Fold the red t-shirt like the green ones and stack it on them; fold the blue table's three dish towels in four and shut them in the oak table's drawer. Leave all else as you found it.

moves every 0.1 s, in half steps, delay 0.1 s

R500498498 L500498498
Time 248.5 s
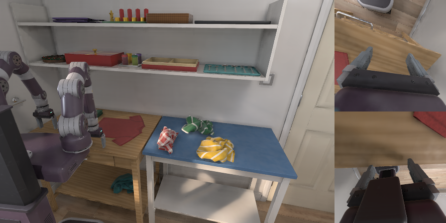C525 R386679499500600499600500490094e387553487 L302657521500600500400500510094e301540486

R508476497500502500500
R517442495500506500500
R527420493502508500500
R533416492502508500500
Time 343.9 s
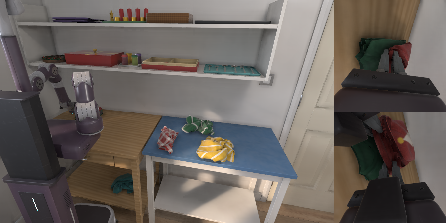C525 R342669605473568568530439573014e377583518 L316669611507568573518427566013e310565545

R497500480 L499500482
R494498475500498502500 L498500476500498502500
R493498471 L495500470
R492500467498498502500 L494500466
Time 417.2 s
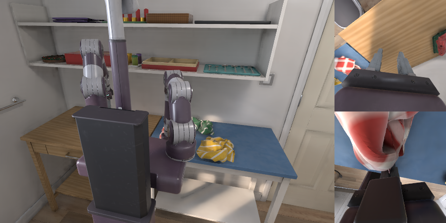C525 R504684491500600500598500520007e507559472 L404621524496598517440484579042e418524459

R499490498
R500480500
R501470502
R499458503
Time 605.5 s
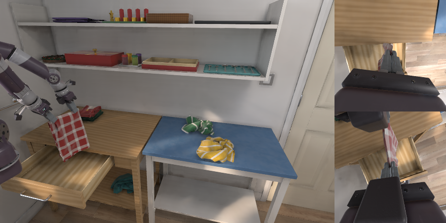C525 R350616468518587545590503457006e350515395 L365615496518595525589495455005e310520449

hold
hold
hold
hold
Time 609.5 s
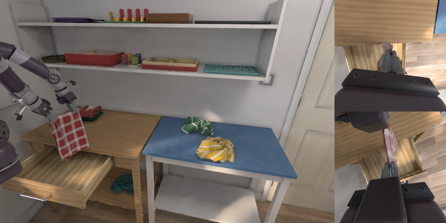C525 R350616468518587545590503457006e350515395 L365615496518595525589495455005e310520449

hold
hold
hold
hold
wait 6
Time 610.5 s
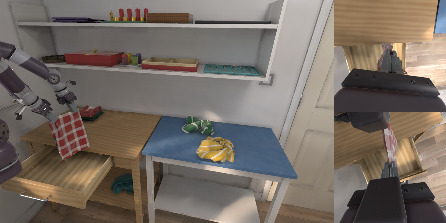C525 R350616468518587545590503457006e350515395 L365615496518595525589495455005e310520449

hold
hold
hold
hold
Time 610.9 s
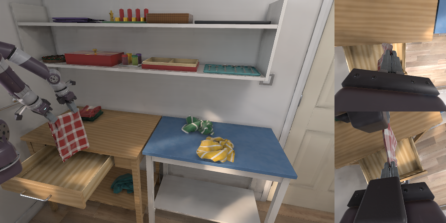C525 R350616468518587545590503457006e350515395 L365615496518595525589495455005e310520449

hold
hold
hold
hold
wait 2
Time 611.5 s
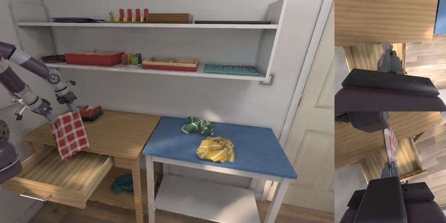C525 R350616468518587545590503457006e350515395 L365615496518595525589495455005e310520449

hold
hold
hold
hold
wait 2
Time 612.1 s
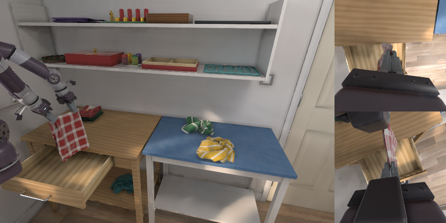C525 R350616468518587545590503457006e350515395 L365615496518595525589495455005e310520449

hold
hold
hold
hold
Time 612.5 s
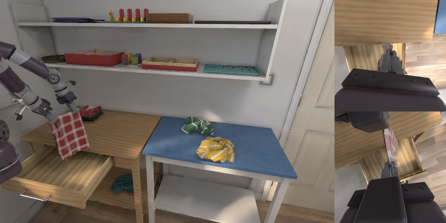C525 R350616468518587545590503457006e350515395 L365615496518595525589495455005e310520449

hold
hold
hold
hold
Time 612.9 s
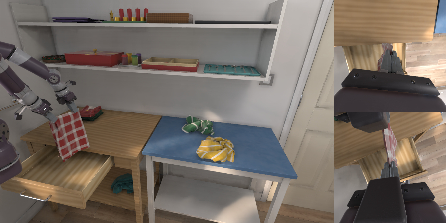C525 R350616468518587545590503457006e350515395 L365615496518595525589495455005e310520449

hold
hold
hold
hold
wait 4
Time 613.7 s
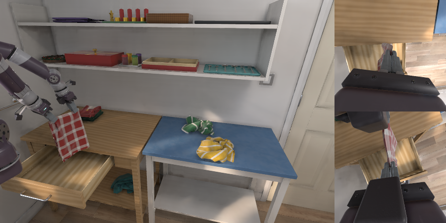C525 R350616468518587545590503457006e350515395 L365615496518595525589495455005e310520449

hold
hold
hold
hold
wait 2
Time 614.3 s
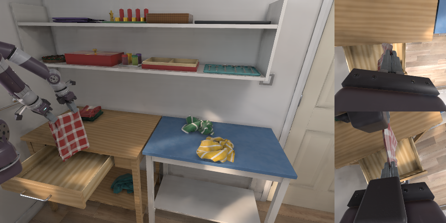C525 R350616468518587545590503457006e350515395 L365615496518595525589495455005e310520449

hold
hold
hold
hold
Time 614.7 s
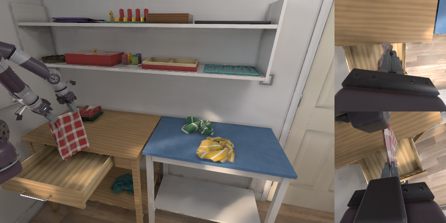C525 R350616468518587545590503457006e350515395 L365615496518595525589495455005e310520449

hold
hold
hold
hold
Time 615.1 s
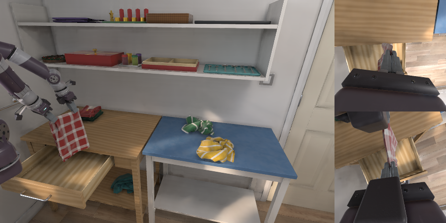C525 R350616468518587545590503457006e350515395 L365615496518595525589495455005e310520449

R498498497500500500490
hold
hold
R479506497497494502500 L471504499498496501500
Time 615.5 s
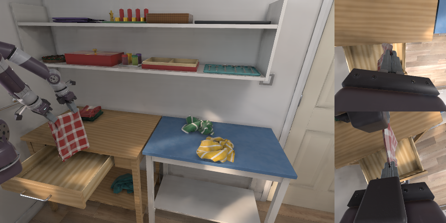C525 R350616468518587545590503457005e350515395 L365615496518595525589495455005e310520449

R457512496493490504500e486492526 L442512499495490503500e488496500
R447516495490488504500 L432516501495488503500
R450518496489488505500 L432518501495488503500
R455522496489488505500 L436520500493490504500
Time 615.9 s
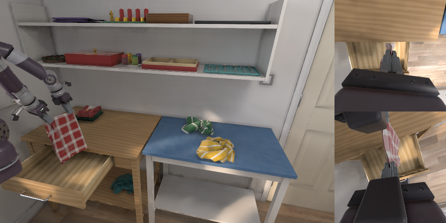C525 R344618467515589543592503461005e347514399 L358617496516596523591495460005e306518449

R457522496490488504500 L443522500493490504500
R458524498490488504500 L448524500496488505500
R460526500490488504500 L449524502496488505500
R461526501490488504500 L452526502493488504500
